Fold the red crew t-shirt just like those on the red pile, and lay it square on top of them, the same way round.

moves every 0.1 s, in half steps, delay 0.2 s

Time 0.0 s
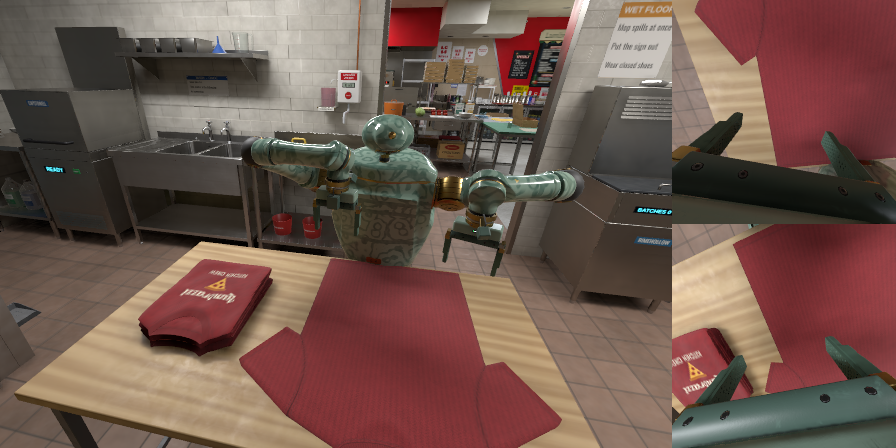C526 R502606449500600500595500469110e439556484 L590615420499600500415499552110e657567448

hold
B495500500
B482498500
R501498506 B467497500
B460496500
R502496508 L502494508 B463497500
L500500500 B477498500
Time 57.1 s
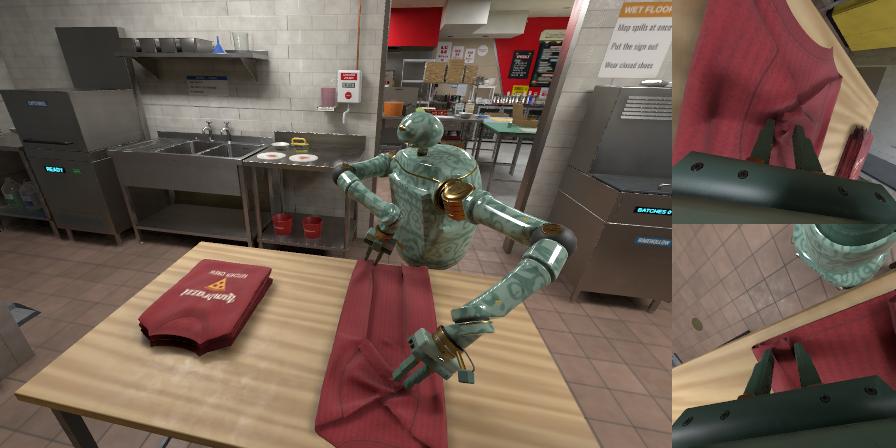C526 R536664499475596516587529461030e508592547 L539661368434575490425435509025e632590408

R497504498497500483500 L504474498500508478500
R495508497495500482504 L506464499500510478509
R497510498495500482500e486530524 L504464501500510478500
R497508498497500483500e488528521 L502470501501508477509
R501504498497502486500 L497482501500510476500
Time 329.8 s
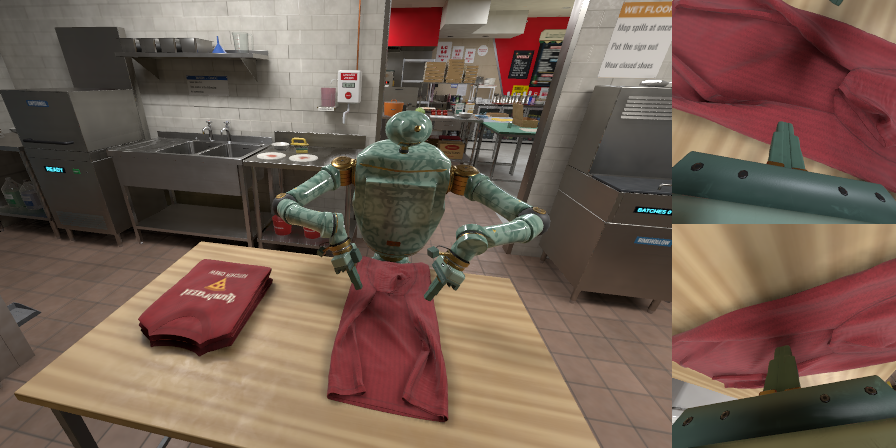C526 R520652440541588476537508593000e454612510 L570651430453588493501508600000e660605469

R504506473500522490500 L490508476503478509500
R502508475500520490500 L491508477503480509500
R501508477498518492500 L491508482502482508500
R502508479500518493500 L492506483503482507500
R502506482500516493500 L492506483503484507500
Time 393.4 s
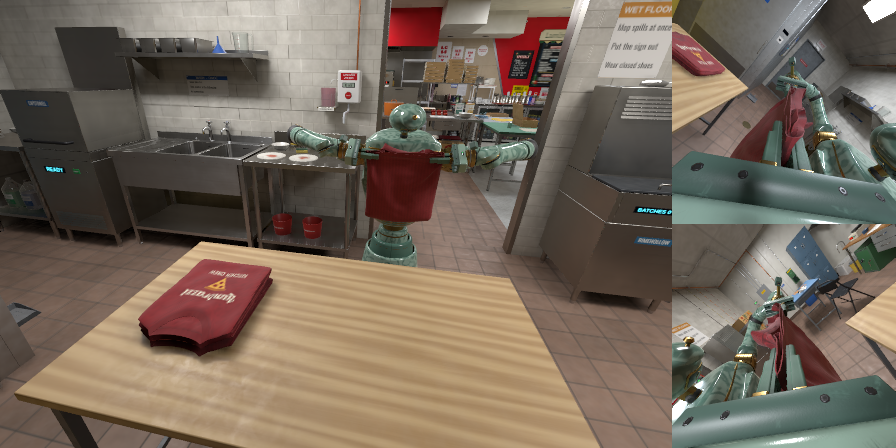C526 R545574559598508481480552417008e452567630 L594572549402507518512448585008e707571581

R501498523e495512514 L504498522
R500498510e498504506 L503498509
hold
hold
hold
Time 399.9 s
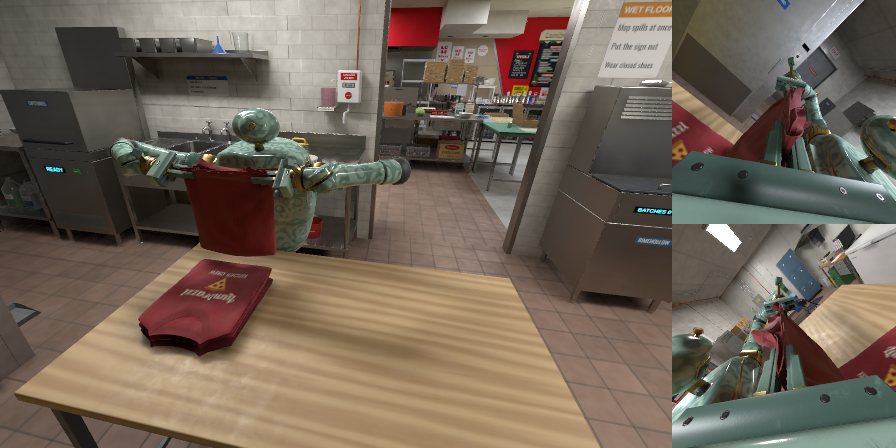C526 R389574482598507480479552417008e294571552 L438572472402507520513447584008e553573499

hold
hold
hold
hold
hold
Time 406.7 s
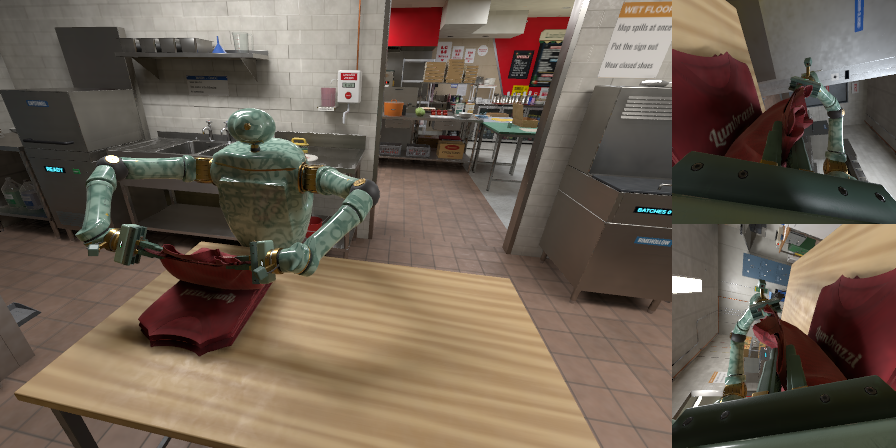C526 R378621434596518481476589462008e306578508 L427619425404518519492411544008e524583467

R494536467512504501500 L495536468511496495500e463516480
R494536467512504501500 L494536469509498494500e464520482
R493538471509502501500 L495538472509498494500e465524484
R495538472509502501500 L495538472508498496500e464524485
R495536475506502502500 L495538475505498496500
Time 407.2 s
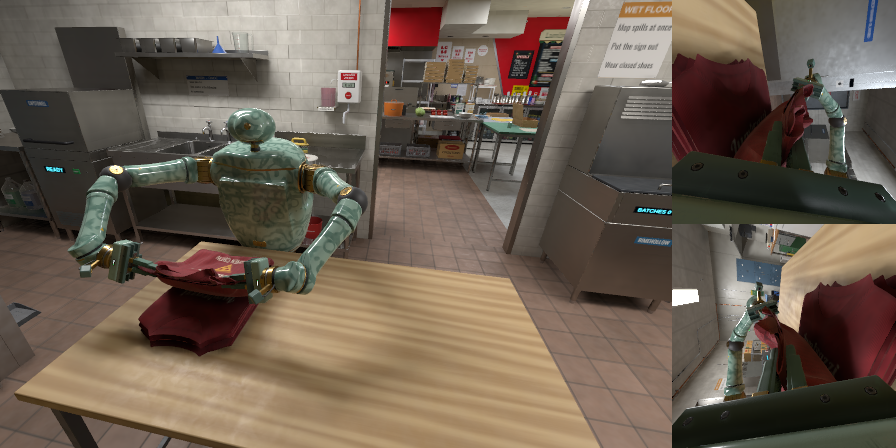C526 R376630425596520481475593472008e313585500 L425629416404521519488408536007e514587462

R497536476503502502500 L497538476503498495500
R496534478503502502500 L496536478e474538492
R496534481503502502500 L496534481502498497500
R497532483505502503500 L497532483502498497500
R496530485 L499528484502498497500
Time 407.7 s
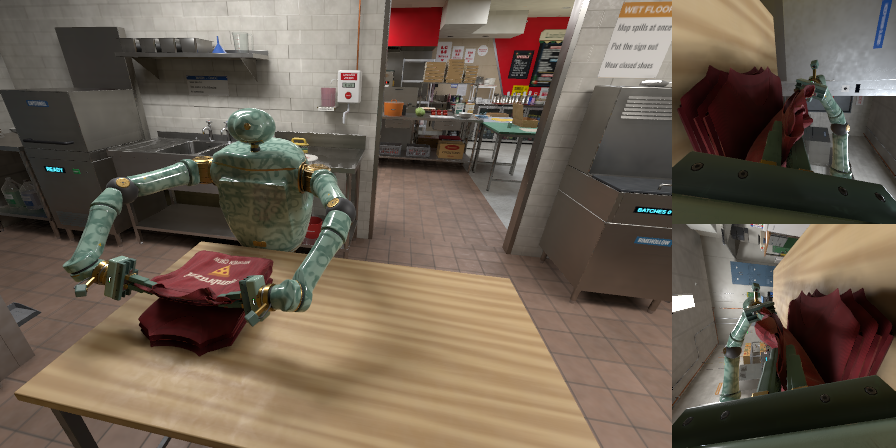C526 R375640419596523481473593476008e319593494 L424639409405523519484407533007e505595458

R496526488503502502500 L498526489502498497500
R498524492 L498524492502498497500
R497520493503500502500 L499520494
R499516494 L501516496499500497500
L499508497
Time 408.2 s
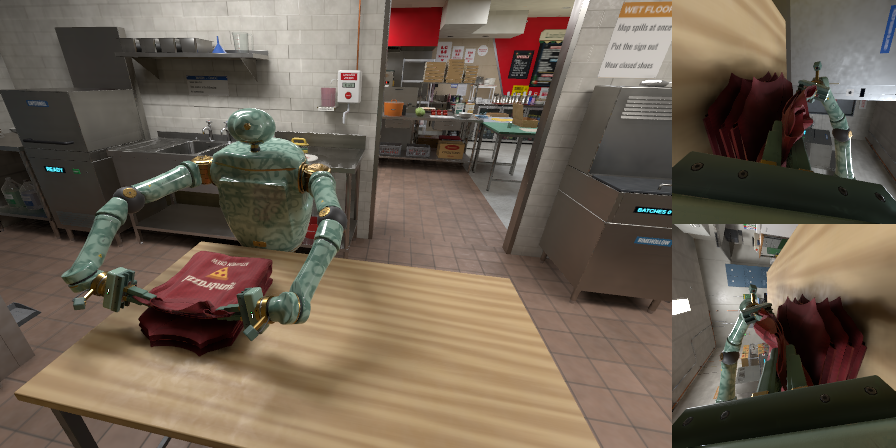C526 R374647415595525481471593479008e325600491 L423646406405525518481407530007e499602457

L501502498501500498500
hold
hold
hold
hold
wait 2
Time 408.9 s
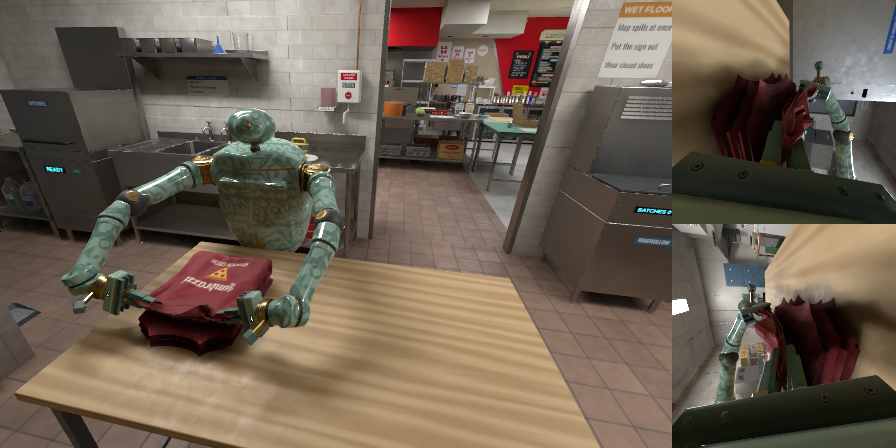C526 R374649415595526482471593480008e327603490 L423647405405526519480407530007e497604457

hold
R500504500 L502504501
R501510498501502498500 L503510499502500501500
R503510499501502496500 L503510499502500504500
R503508499501500496510 L503508499502498504510
R500502500501500496500 L502504501502498504500
R500500500501500498508 L503502499502500501512
R501496498 L500500500
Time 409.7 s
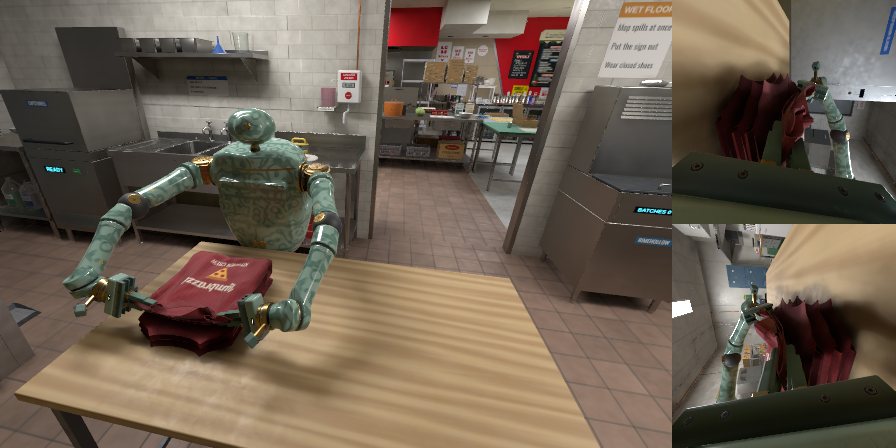C526 R374651414595523481473594480016e329606489 L423649405405523519483406529012e496606457

R501494498 L501498498
hold
R499496502
hold
hold
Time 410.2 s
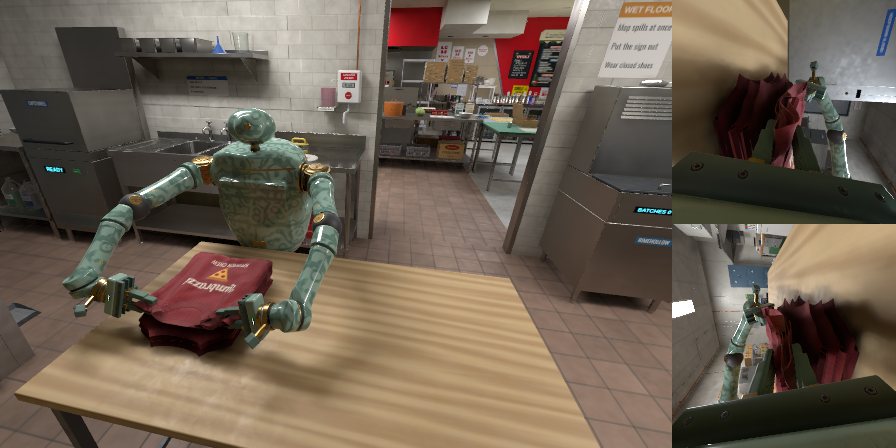C526 R375650414596523481474594480024e329606489 L423648405404522519484405528023e495607457

hold
hold
R500500500
R501500498
hold
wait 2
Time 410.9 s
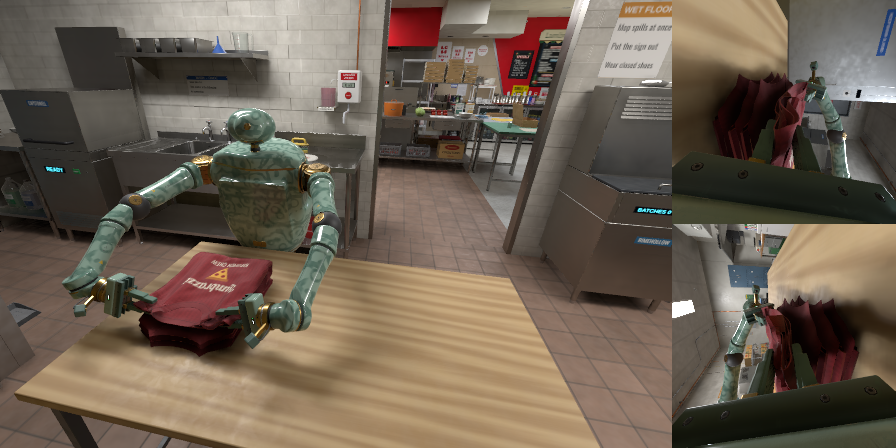C526 R374650414596523481474594480024e329606489 L423648405404522519484405528023e495606457

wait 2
R493498503 L507500500
R488498504 L514498497
R482496505 L522498496498500499500
R478496507 L527498496
R474496506497500501500 L529498496497500498500
R473496508 L531498497
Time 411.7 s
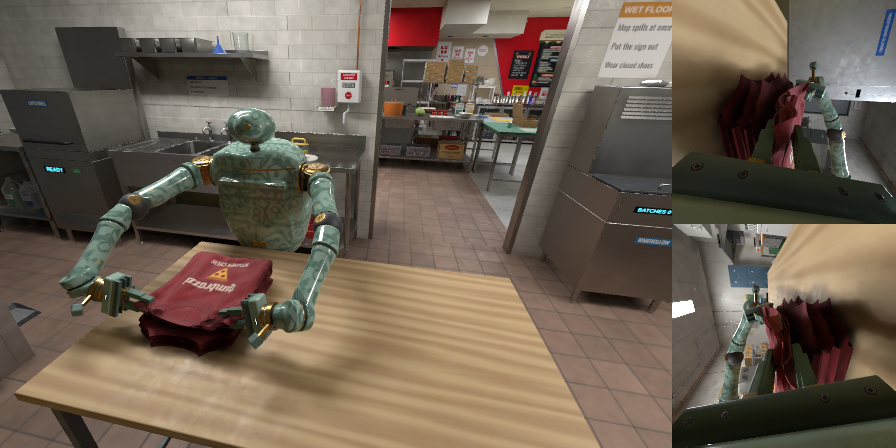C526 R372650415596523481474594480024e328606490 L426648404404522519484405528023e496606457

R470494509499500502500 L534496496
R470494509499500502503 L534496496498500499503
R470494509 L531494497
R471496507499500502500 L528494498498502499500
R473496508 L527494496498500499500
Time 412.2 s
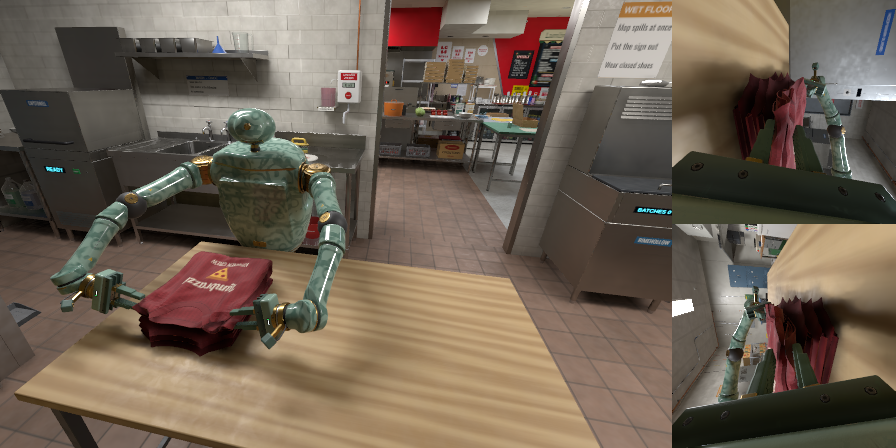C526 R364649417595523481473594479027e325606491 L434647403405523519483406530027e499606458

R476496507499498502500 L526496498498500499500
R481496506497498501500 L523496499
R487498505 L516496499
L507498500
L502498501498500499500
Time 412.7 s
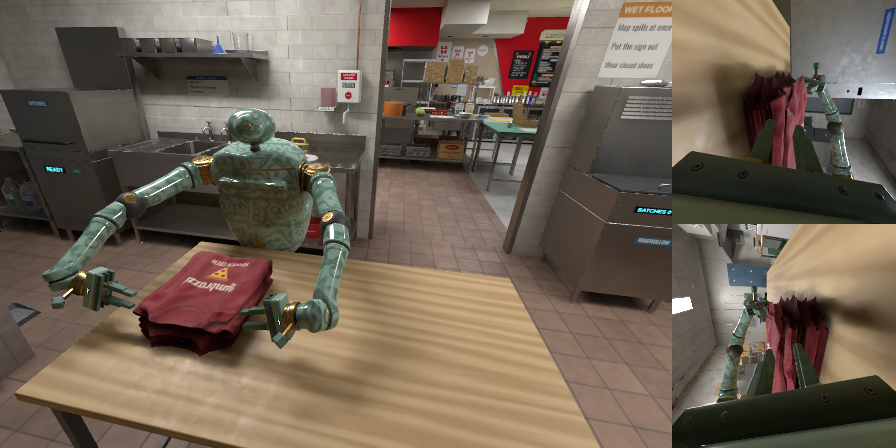C526 R358648418595524481472593478027e324606492 L441647402405524518482407531027e501606459

R500498500
hold
hold
R499492504496500502500 L502494504498500499500
R497488508493498503504 L504490505497500498504
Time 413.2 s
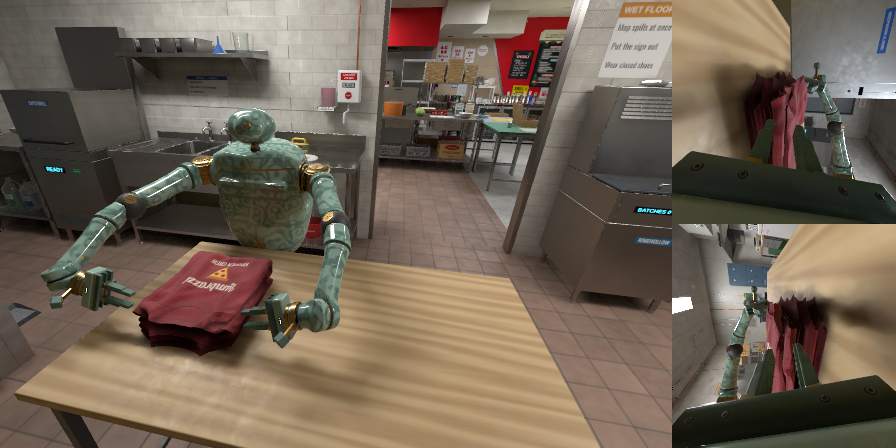C526 R357648418595524481472593477027e324607493 L441646402405525518482407532027e502606459

R493484510491498506500 L508486506496500495500
R493484510491496506503 L508486506497498493503
R493478510488496507500 L510482507495498494500
R494478513487496505503 L510480510495498494503
R494476515485496507500 L513478513494498491500
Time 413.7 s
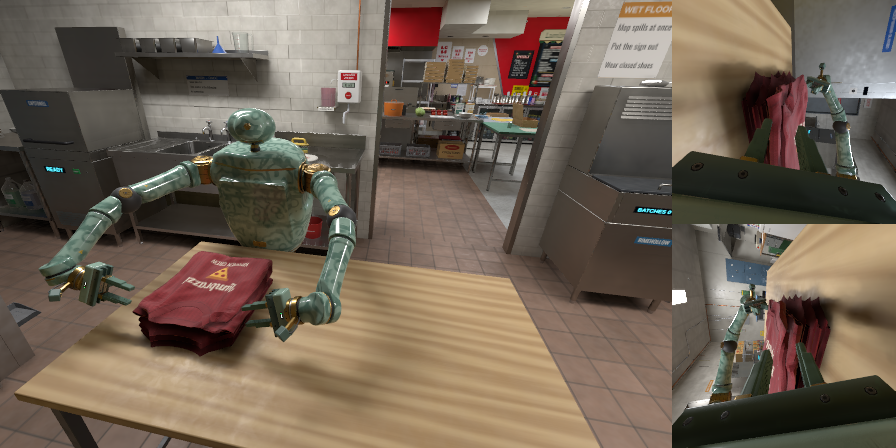C526 R356645420595526482469591471034e320602494 L442644403406529517478408533034e506601459

R494474515485494507504 L513478513494498491504
R496470517484494509500 L515474517494500491500e541470518
R498470518480492511505 L516474518492500490505e543474519
R498468521475490512500 L518470520491500489500e541468521
R497468522472486512506 L519470525492502487506
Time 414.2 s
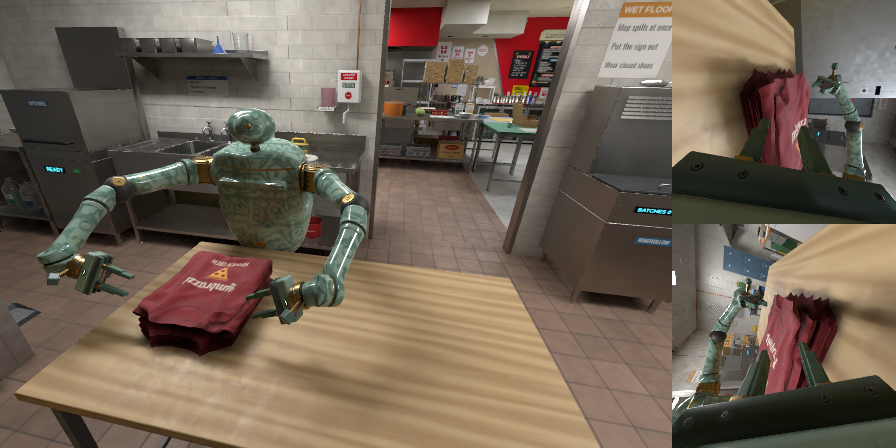C526 R354639423593531482465583458046e314593498 L446638406408536514471412538045e516592462

R499466523470484516500 L521470529495502487500
R499466523470484516505 L522470532495502487505
R502464526470484516500 L524468536493504485500e541472533
R501464527470482516505 L525466539493504485505e544484535
R502464528470482516500 L526466540493502485500e543478539
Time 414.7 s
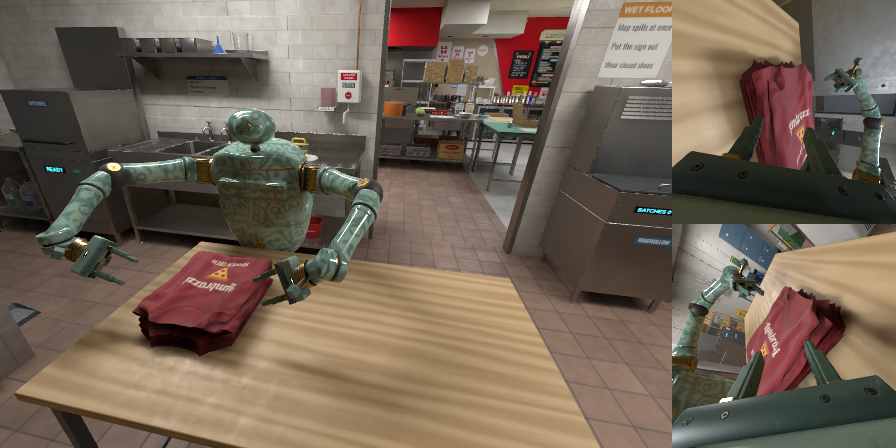C526 R354630429591538485462564434057e309583504 L451631413413548512461419544057e526583469

R502466528470484516505 L528468541493502485505
R504466529470484516500 L527468545493504488500
R504466529473484515504 L526468547493504488504
R505468528474484514500 L527470545493502488500
R504468527475486512504 L526470544495502489504
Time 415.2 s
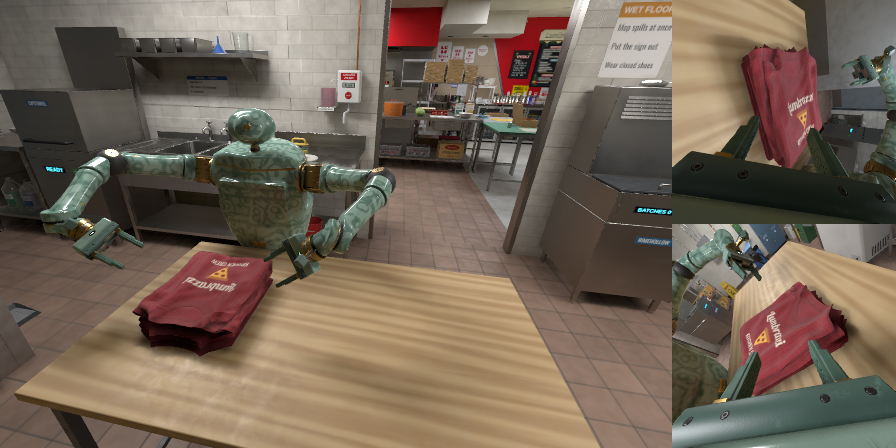C526 R355622436587548486466538414071e304574511 L458623424420559510453427550070e537577479

R505470525477488513500 L526472544495502489500e532502539
R505472525478488511503e495470525 L524472543495504489503e528512534
R506476523480488511500e500468522 L523476540497502491500
R505478521483490508500e504466519 L521478536498502492500
R505480518485492507500e503470521 L517480531497502493500
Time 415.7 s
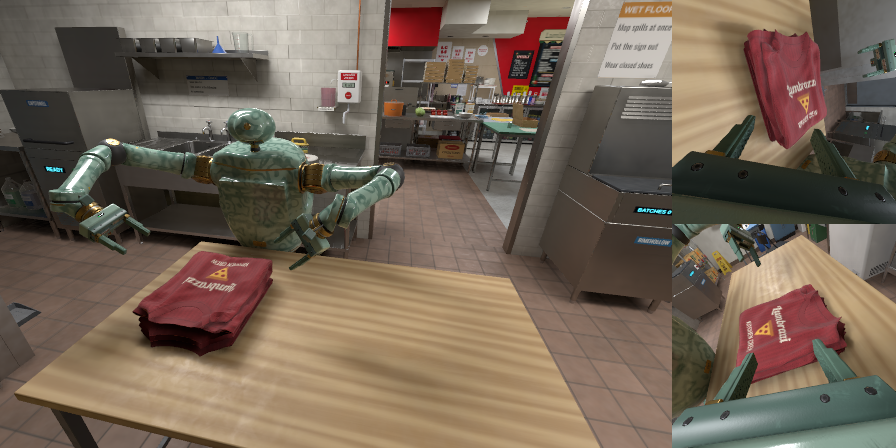C526 R356614442583554485473515405078e302567519 L465616435426567508447435555078e546576490

R503484517488494507500e501478516 L515484527497502493500
R502490511492496504500e502486508 L509490518
R502494504496498502503 L502496508500500500503
L500500500500500500500
hold
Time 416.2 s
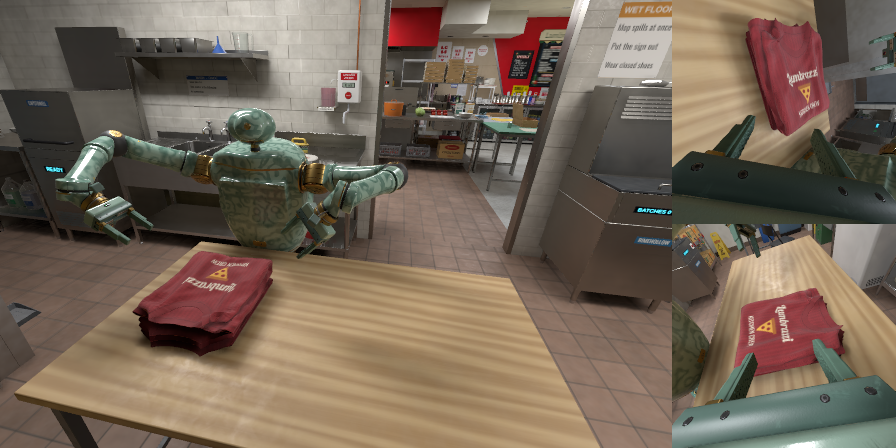C526 R357610446580557484478503402078e302560524 L469612442430571507444439556079e550577496

R499500502
hold
hold
hold
hold
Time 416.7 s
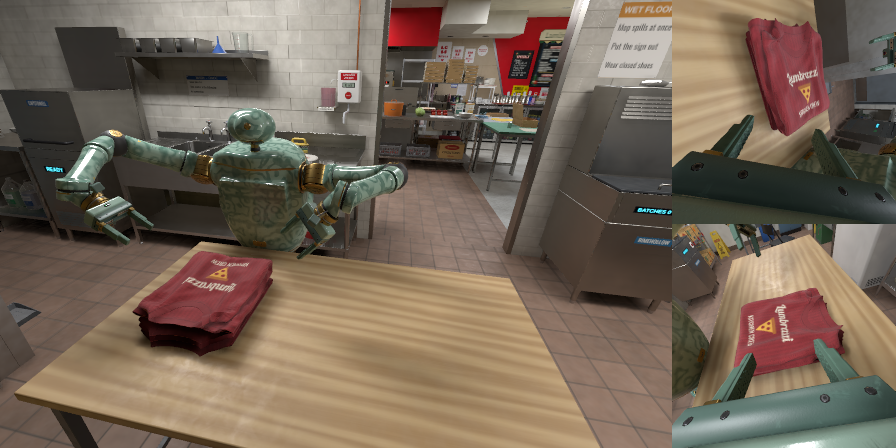C526 R357610446580557484479503402081e302560524 L469613442430571507444439556081e550577496

hold
hold
hold
hold
hold
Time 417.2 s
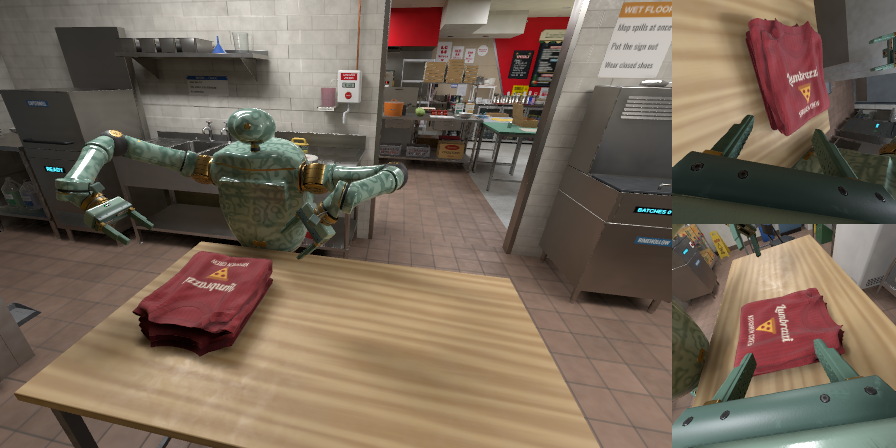C526 R357610446580557484478503402081e302560524 L469613442430571507444439556081e550577496

done
